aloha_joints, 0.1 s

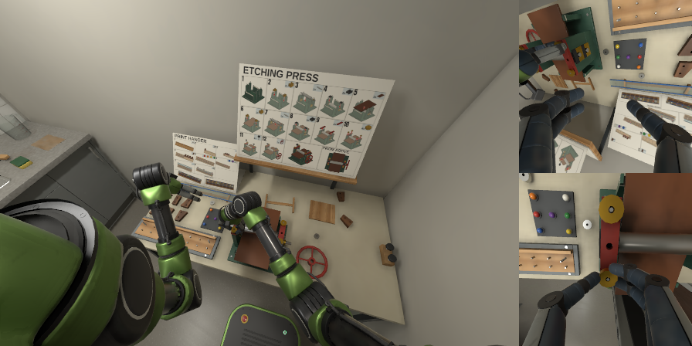R joints -48 19 85 30 -77 130, 410 219 1054, 0 0 -100, 13 -99 0, 14, tips 0 -15 144, 12 13 145, -12 18 146. L joints 35 4 126 0 -100 -128, 458 401 1174, 32 -40 -86, 24 91 -34, 60, tips 0 39 145, 12 -38 146, -12 -37 146. Torso joints 832. Base. Camera 110 23 1833, 62 17 -77, 26 -97 0
[0.617, 0.067, 2.195, 0.002, -1.751, -2.230, 0.47, 0.000, 0.039, 0.145, 0.012, -0.038, 0.146, -0.012, -0.037, 0.146, -0.830, 0.327, 1.492, 0.526, -1.351, 2.278, 0.11, 0.000, -0.015, 0.144, 0.012, 0.013, 0.145, -0.012, 0.018, 0.146, 0.832, 0.000, 0.000, 0.000]

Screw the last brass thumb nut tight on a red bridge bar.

[0.618, 0.065, 2.197, 0.003, -1.752, -2.230, 0.47, 0.000, 0.039, 0.145, 0.012, -0.038, 0.146, -0.012, -0.037, 0.146, -0.837, 0.317, 1.509, 0.497, -1.329, 2.341, 0.00, 0.000, 0.014, 0.127, 0.012, -0.006, 0.135, -0.012, -0.010, 0.133, 0.832, 0.000, 0.000, 0.000]
